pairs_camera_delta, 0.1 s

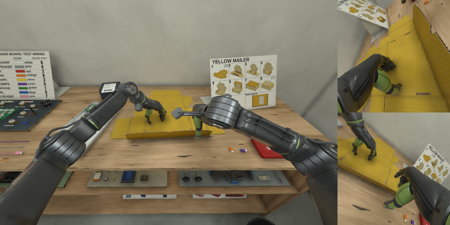R 106 54 519, -2 67 74, 1 -74 67, 57, tips 15 -3 124, 15 96 125, 6 44 75, -10 40 66, -21 39 59. L -67 41 691, 0 77 63, -92 25 -30, 52, tips 15 -13 124, 21 -80 126, 4 -80 125, -12 -81 122, -27 -83 109. Base. Head 0 39. Camera 483, 0 -78 -63

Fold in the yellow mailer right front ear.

R: position x=+37 y=+21 z=-20 rotation rx=-6.0 ry=+5.5 rz=+3.8 grip=+1 thumb thumb_x=+0 thumb_y=+0 thumb_z=+0 middle middle_x=+0 middle_y=+0 middle_z=+0 ring ring_x=+0 ring_y=+0 ring_z=+1 little little_x=+0 little_y=+0 little_z=+1 | L: position x=-4 y=+21 z=+11 rotation rx=-1.5 ry=-1.1 rz=+1.5 grip=-15 thumb thumb_x=+2 thumb_y=-3 thumb_z=-1 index index_x=+0 index_y=+4 index_z=+1 middle middle_x=+0 middle_y=-2 middle_z=+1 ring ring_x=+0 ring_y=+0 ring_z=+0 | base forward=+0 left=+0 turn_left=+0.0 | head pan=+0.1 tilt=+0.2
